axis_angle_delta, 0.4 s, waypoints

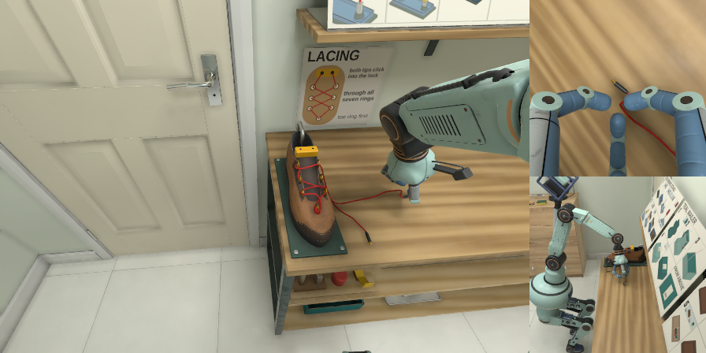R 448 -188 871, 11 -47 -88, -21 85 -48, 17, tips 0 -17 133, 14 8 133, -15 8 132. Base. Head -5 46. Camera 91 203 1305, 70 -6 -72, -8 -100 0

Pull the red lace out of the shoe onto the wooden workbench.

position: 0.4 -0.7 -1.8; rotation: 0.25 -0.26 -0.93 0.3; gripper: 1.8; thumb: 0.0 0.0 0.0; index: -0.1 0.0 0.0; middle: 0.1 0.0 0.0
base: 0.0 0.0 0.0
head: -0.1 0.0
